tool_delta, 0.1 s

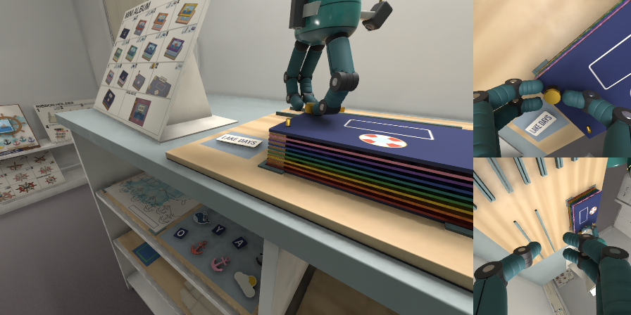R 449 -119 240, -59 80 8, -68 -44 -59, 27, tips 0 -23 145, 12 22 146, -12 21 146. L 105 60 280, 1 100 0, 15 0 -99, 21, tips 0 20 129, 12 -18 131, -12 -18 131. Base. Head 13 25. Camera 897, 0 42 91, 100 0 0

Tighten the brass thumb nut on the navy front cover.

R500500500500500500499t500500500i500500500m500500500 L501500500500500446501t500501500i500501500m500500500 B500500500
